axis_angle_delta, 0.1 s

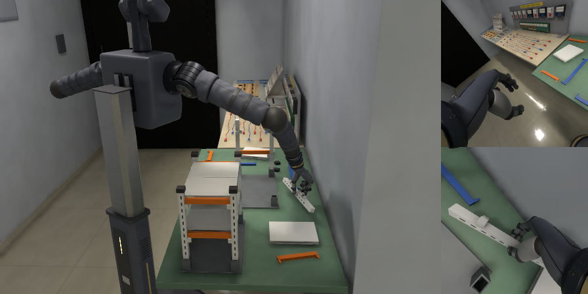R 455 -464 69, -22 21 -95, 73 -61 -30, 15, tips 15 33 124, 24 63 125, 7 63 125, -10 43 56, -22 42 51. L 408 423 385, 8 -25 -97, -98 -22 -3, 40, tips 15 -19 125, 24 -74 125, 6 -75 125, -10 -40 66, -22 -39 60. Base. Camera -971 -1202 903, 72 59 -36, 62 -78 -4

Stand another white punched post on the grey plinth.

right position: 0.0 0.5 0.5; rotation: 0.90 0.44 0.00 9.5; gripper: 0.0; thumb: 0.1 1.4 -0.5; index: -0.1 -0.7 -0.2; middle: 0.0 -0.7 -0.3; ring: 0.0 0.0 0.0; little: 0.0 0.0 0.0
left position: 0.0 0.0 0.0; gripper: 4.0; thumb: 0.0 0.0 -0.1; index: 0.0 0.0 0.0; middle: 0.0 0.0 0.0; ring: 0.0 0.0 0.0; little: 0.0 0.0 0.0
base: 0.0 0.0 0.0
